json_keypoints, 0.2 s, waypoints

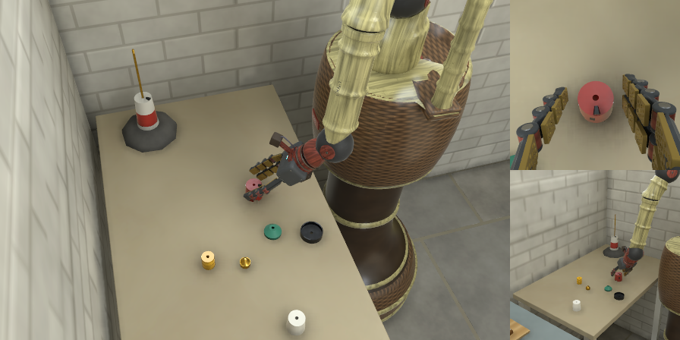R 401 159 50, 57 -33 -75, -49 -87 1, 67. Camera 575 983 1086, -13 -64 -76, -98 20 1
{"arm": {"points": [332.3, 198.7, 140.6, 421.7, 197.2, 49.6, 379.4, 121.7, 50.4]}}

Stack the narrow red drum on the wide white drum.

{"arm": {"points": [331.8, 197.4, 125.9, 421.3, 196.6, 35.0, 379.2, 120.9, 35.5]}}
